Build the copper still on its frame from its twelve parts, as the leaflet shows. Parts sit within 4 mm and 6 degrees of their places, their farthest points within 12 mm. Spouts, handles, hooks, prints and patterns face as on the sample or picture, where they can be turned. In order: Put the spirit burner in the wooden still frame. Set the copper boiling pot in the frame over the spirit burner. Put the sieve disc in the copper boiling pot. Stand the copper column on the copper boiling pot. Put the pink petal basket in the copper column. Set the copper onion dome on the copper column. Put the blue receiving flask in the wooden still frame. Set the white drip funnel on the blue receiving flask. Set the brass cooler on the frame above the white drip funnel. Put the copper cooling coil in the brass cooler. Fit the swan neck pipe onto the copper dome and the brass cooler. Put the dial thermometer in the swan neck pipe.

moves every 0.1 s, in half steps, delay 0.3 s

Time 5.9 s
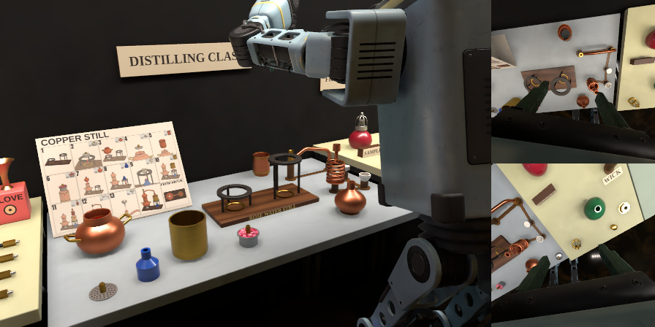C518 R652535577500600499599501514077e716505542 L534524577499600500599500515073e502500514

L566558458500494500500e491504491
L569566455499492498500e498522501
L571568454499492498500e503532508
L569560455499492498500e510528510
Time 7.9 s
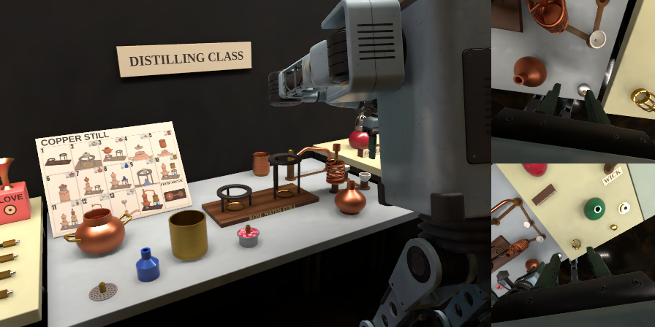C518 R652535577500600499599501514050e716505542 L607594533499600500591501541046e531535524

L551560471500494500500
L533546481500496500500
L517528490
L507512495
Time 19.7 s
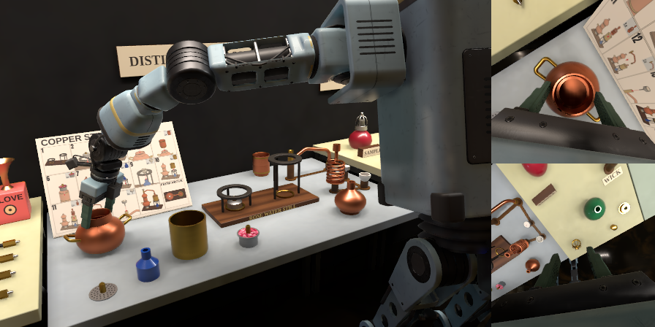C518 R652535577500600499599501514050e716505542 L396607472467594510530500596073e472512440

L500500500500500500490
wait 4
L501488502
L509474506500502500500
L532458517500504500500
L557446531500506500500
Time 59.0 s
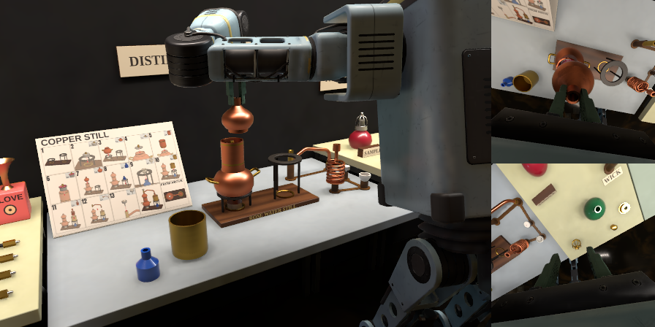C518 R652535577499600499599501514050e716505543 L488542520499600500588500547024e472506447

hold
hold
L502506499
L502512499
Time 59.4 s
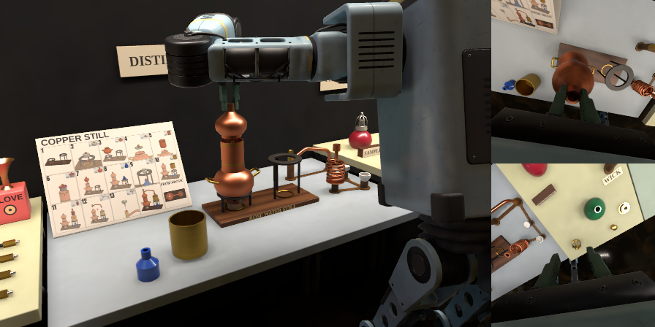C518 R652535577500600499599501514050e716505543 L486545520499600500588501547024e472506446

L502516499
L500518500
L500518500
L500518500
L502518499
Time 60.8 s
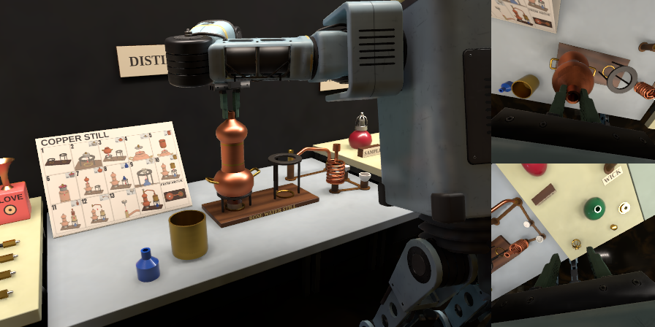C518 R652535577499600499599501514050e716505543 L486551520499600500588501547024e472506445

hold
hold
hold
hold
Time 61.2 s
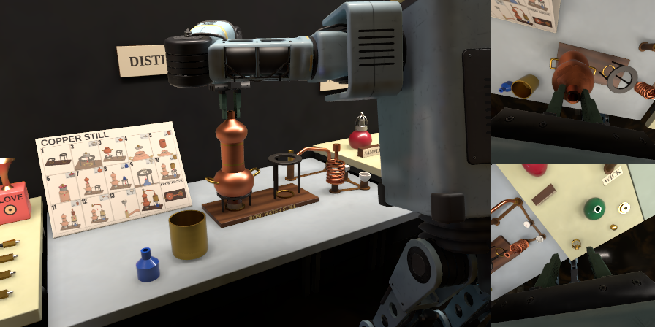C518 R652535577500600499599501514050e716505543 L486551520499600500588501547042e472506445

hold
L500488500500500500504
L500472500
L498452494
L493444483
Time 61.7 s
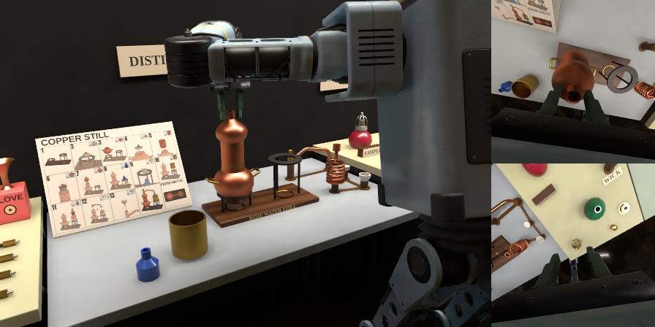C518 R652535577500600499599501514050e716505543 L486550520499600500588501547042e472506445

L482456454
L472474427
L463500411e516494405
L458524407e524498399
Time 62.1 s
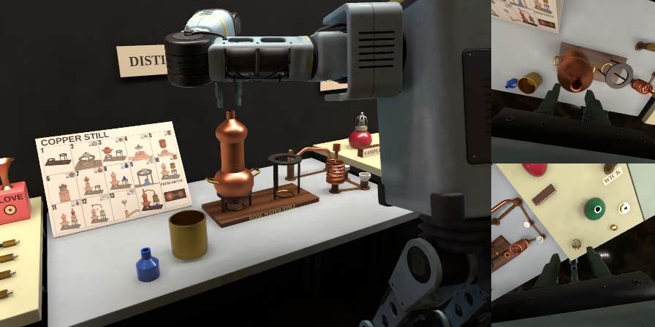C518 R652535577499600499599501514050e716505542 L485540515499600500588501547046e472505442

L457546415499500498500e529498403
L457560423e533494412
L455568427e534496424
L453570428
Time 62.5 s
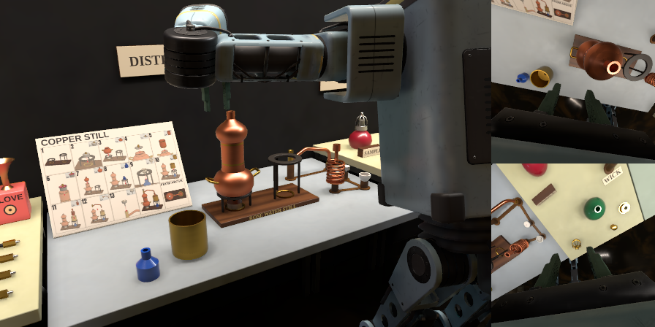C518 R652534577499600500599501514050e716505542 L476544496499600500588500547046e477504420

L453568428
L453566428
L453564428e530502456
L452564426e528508460
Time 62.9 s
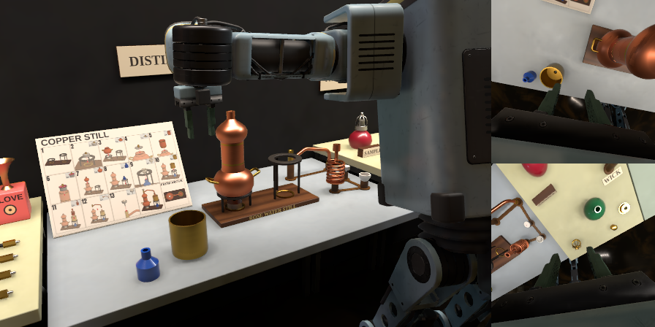C518 R652535577499600499599501514050e716505542 L466559480500600500588500547046e484502405

L450564427
L452564426
L452564426
L452564426e511516487
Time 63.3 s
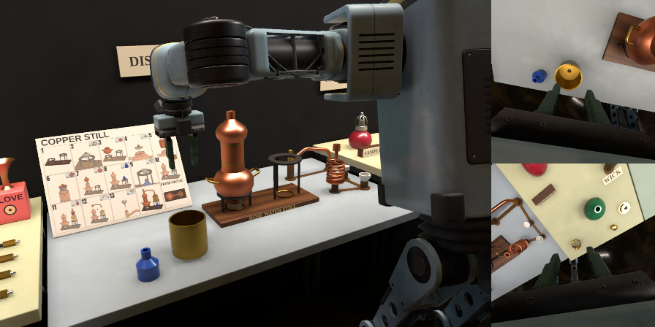C518 R652534577499600500599501514050e716505542 L456574463500600500588500547046e490503397

L454568429e507522490
L455572431e502524496
L460572440e496524505
L468568452e494526509
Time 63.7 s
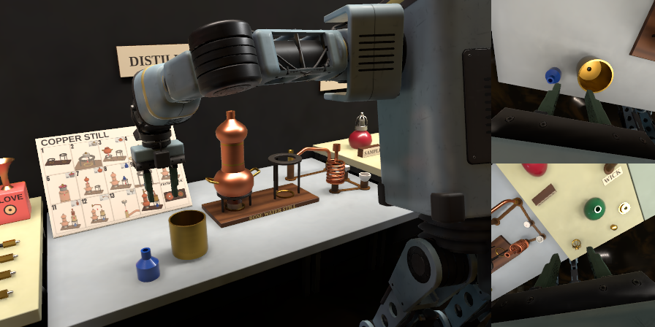C518 R652535577499600499599501514050e716505542 L445588447500600500589500546046e493506394

L481552470
L491532487
L497516495
hold
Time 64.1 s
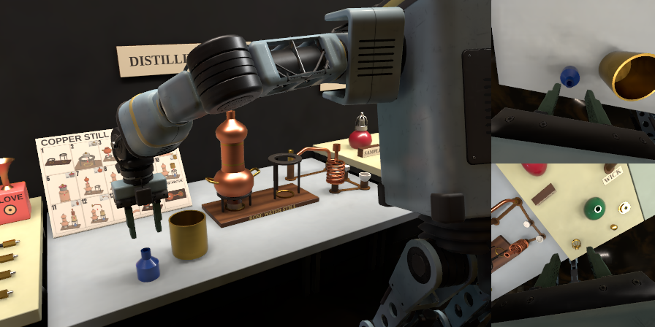C518 R652535577500600499599501514050e716505543 L439603436500600500589500546046e492511395

hold
L501500502
hold
L500508500
L500518500
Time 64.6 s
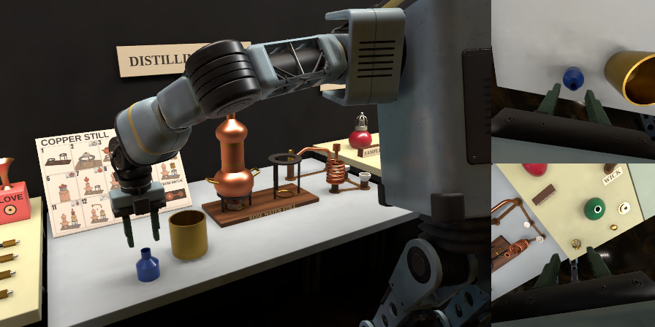C518 R652535577500600499599501514050e716505543 L438605436500600499589500546046e492512396

L501530502502498499500
L500536503
L500532500
L500522500
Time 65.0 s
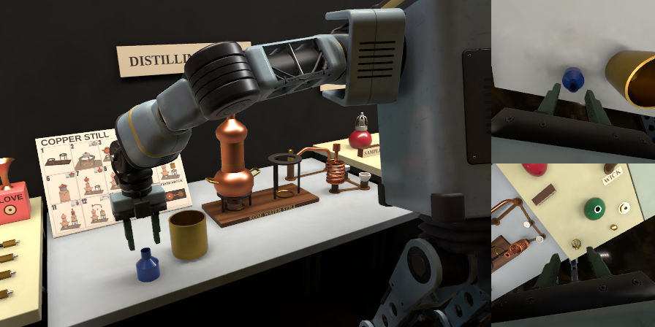C518 R652535577499600499599501514050e716505543 L438609436500600500588500547046e491513397

L500512500
hold
hold
L500498500500500500460
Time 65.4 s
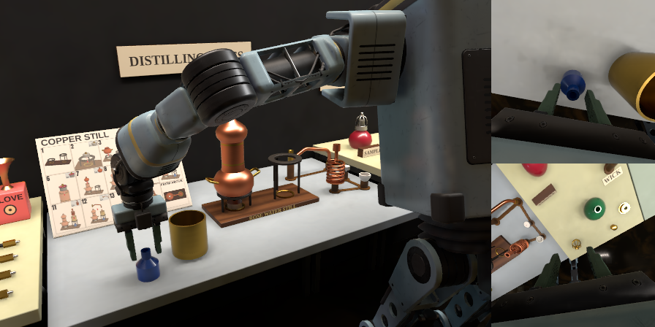C518 R652535577500600499599501514050e716505543 L438614436501600500588499547046e489516399

L500498500500500500460
L500500500500500500464
hold
hold
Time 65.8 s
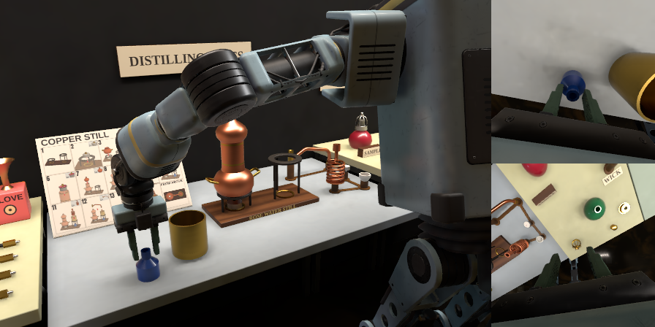C518 R652535577500600499599501514050e716505543 L438614436501600500588499547022e489515399

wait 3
L500488500
L500472500
L504446502e513480481
L509422506e520472473
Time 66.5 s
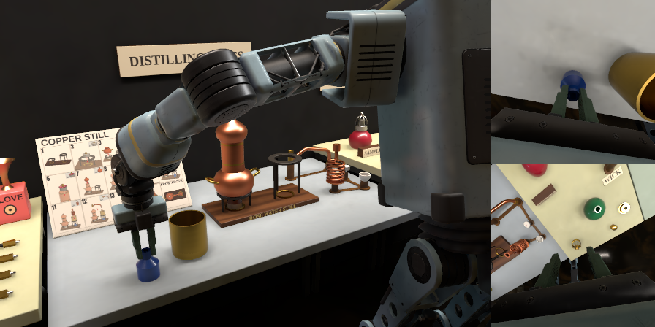C518 R652535577500600499599501514050e716505543 L438613436501600500588499547020e490515398

L519410513e520464473
L529406523e520462476
L539408534e519464479
L549418541e517468486
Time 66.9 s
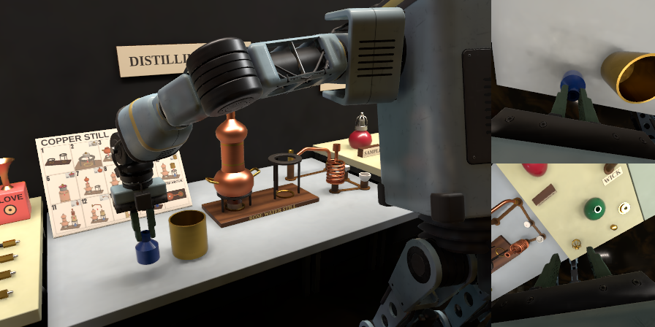C518 R652535577500600499599501514050e716505542 L440598438500600500588500547020e493509393

L558430550e513474491
L565442557e507480495
L570452560e500486500
L574460562e493490507
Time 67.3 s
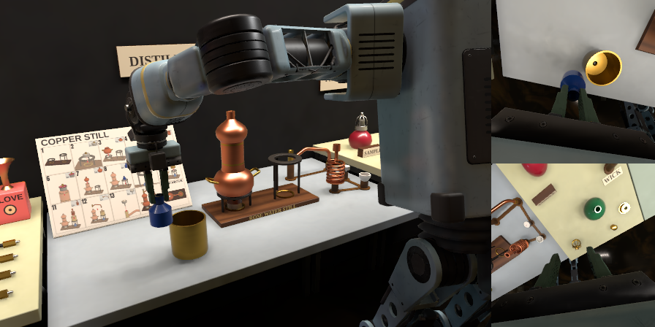C518 R652535577500600499599500514050e716505543 L451579447500600500588500547020e497502390

L575464564e486494515
L575466567e481496521
L575466567e474500529
L575468567e468504538
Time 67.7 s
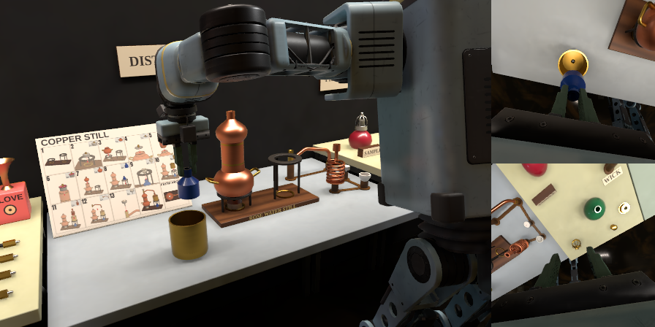C518 R652535577500600499599500514050e716505542 L466570460500600500588500547020e496499391

L575468567500502500500e462504547
L575470567e458506557
L575470570e453510568
L573472571e451512582
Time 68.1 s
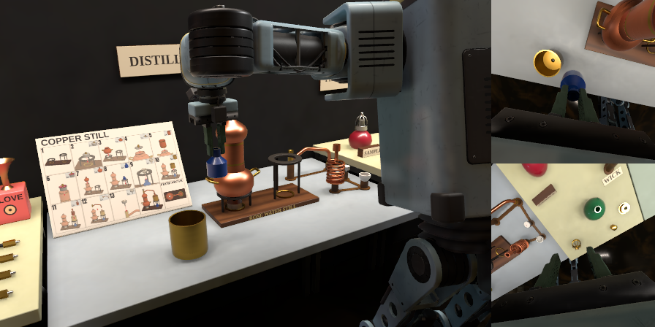C518 R652535577500600499599500514050e716505543 L483562475499600500588501547020e489499399

L571474572e452514594
L572478574e455516606
L570484578
L565492581
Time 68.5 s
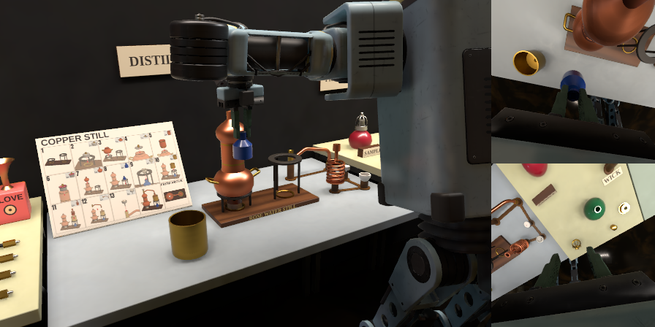C518 R652535577500600499599501514050e716505542 L499556491499600500588501547020e478502417

L559500586
L556512588
L550522590
L542530590
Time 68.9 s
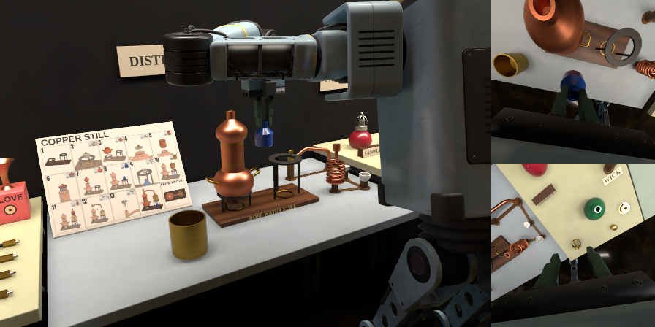C518 R652535577500600499599500514050e716505542 L513554509499600500588500547020e472506444

L538538591
L535544586e524522591
L529550575e526522575
L523552563e524522557
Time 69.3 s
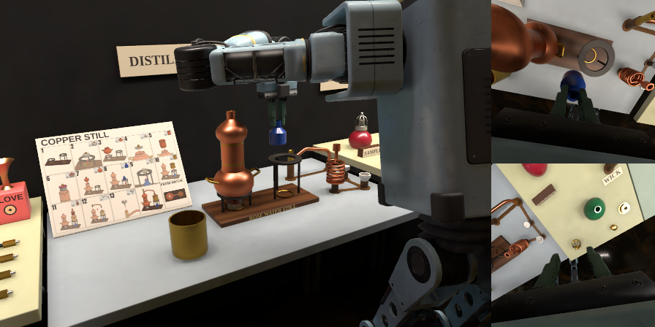C518 R652535577500600499599500514050e716505542 L523561529500600500588500547020e474512470

L512544538
L503534515
L500516503
hold
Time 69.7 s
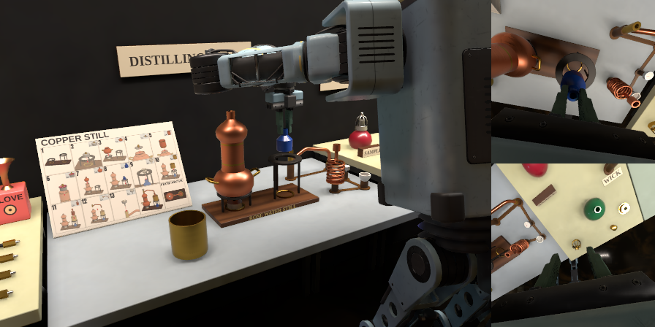C518 R652535577500600499599501514050e716505542 L528571542500600500588500547020e479517483

hold
L498498501
hold
Le498484501
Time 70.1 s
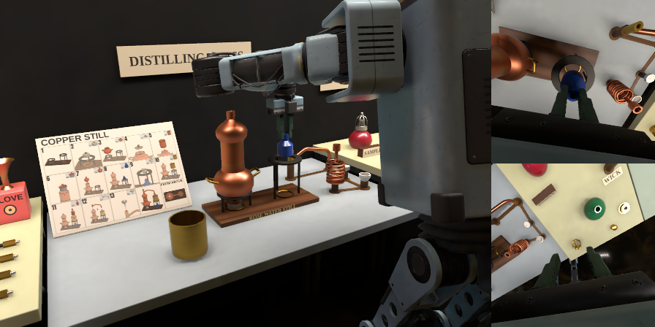C518 R652535577500600499599501514050e716505542 L528573543500600501588500547020e479518483

Le498468504
Le498462504
Le501464504
Le501464504
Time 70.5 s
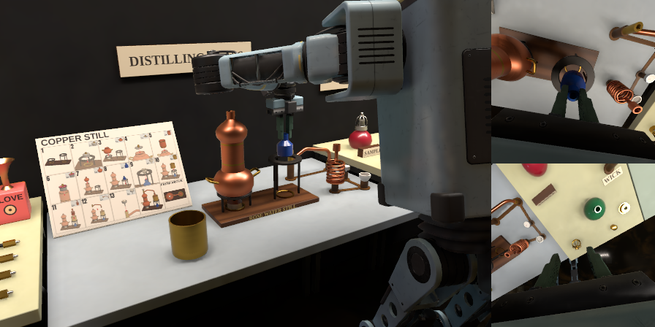C518 R652535577500600499599501514050e716505542 L528573543500600501588500547020e479514483

R500500500 Le502464506
Le505464507
L500498500e503462505
Le506460505
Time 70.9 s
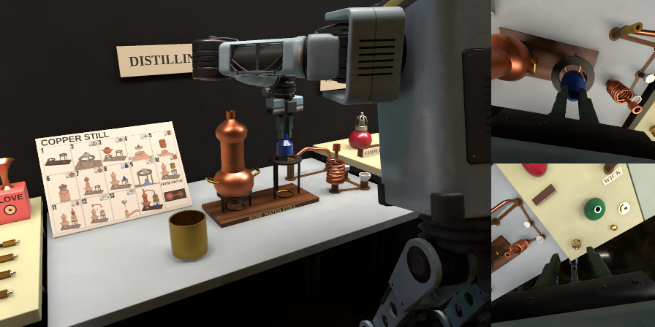C518 R652535577500600499599500514050e716505543 L528574543500600501588500547020e479507485

Le509462509
L500494503e511456509
Le509464509
Le510462507
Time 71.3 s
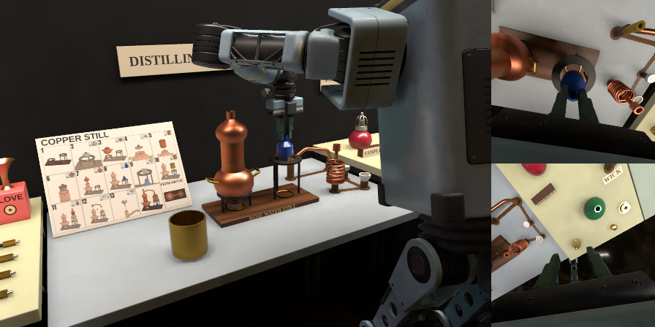C518 R652534577499600500599501514050e716505542 L528573543500600501589500547020e481498486

Le513458508
Le521448512
L499502498e517460510
Le512476506
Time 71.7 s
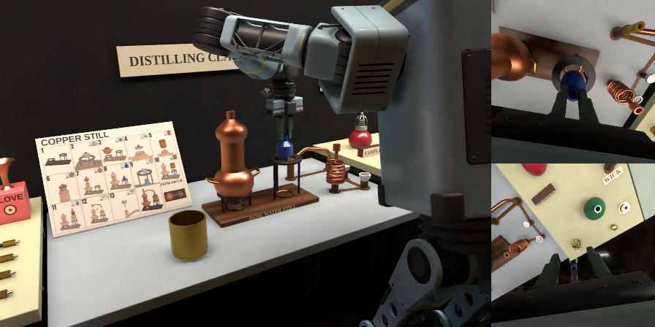C518 R652534577499600500599501514050e716505543 L528573543500600501589499546020e483489487

hold
hold
hold
L500498500
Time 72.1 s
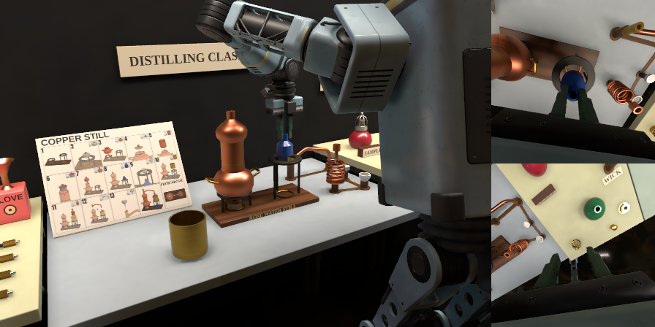C518 R652534577499600500599501514050e716505542 L528573543500600501589500546020e486483489

L500502500
L501512502e498514504
L503526500e496530508
L501544502e490546507
L500556500e490556507
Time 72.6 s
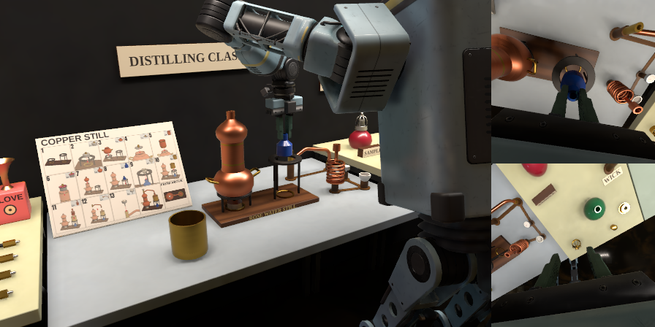C518 R652535577500600499599501514050e716505542 L528574543500600501589500546020e485484489

L500564500e494558509
L501562502e495560506
L502566499e496564505
L499568498e499558506
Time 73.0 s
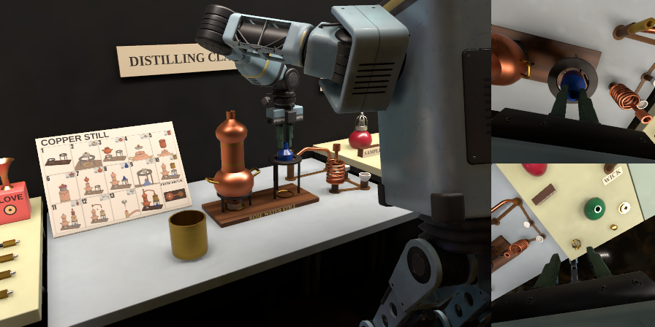C518 R652535577500600499599500514050e716505542 L528585543500600500589500546020e484496491

L498564501
L500560500
L502544499
L502530499
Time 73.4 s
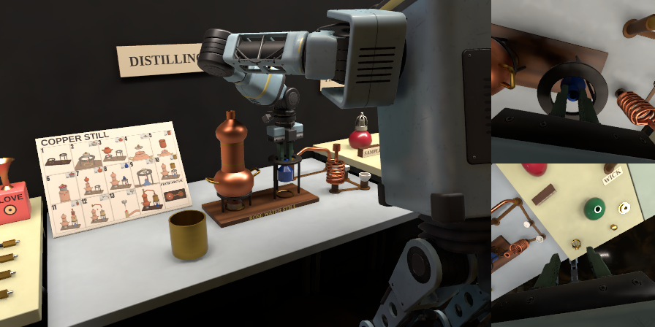C518 R652535577500600499599501514050e716505543 L528599543500600501589500547020e484508493

L500520500
L500514500
hold
hold
